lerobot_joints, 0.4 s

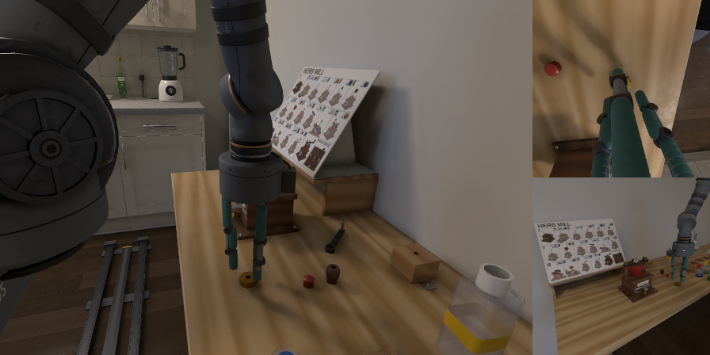R joints 22 -65 34 126 -7 22 89, 428 147 47, 1 0 -100, -77 -64 0, 43. Torso joints 776. Base. Camera 304 -283 381, 31 88 -36, 95 -31 4
{"j1.pos": 22.0, "j2.pos": -65.2, "j3.pos": 34.5, "j4.pos": 126.1, "j5.pos": -6.9, "j6.pos": 22.3, "j7.pos": 89.3, "grip.pos": 33, "t1.pos": 775.8, "forward.pos": 0.0, "left.pos": 0.0, "turn_left.pos": 0.0}

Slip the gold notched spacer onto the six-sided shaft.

{"j1.pos": 22.2, "j2.pos": -65.6, "j3.pos": 34.9, "j4.pos": 126.4, "j5.pos": -6.1, "j6.pos": 21.5, "j7.pos": 88.8, "grip.pos": 33, "t1.pos": 775.8, "forward.pos": 0.0, "left.pos": 0.1, "turn_left.pos": 0.0}
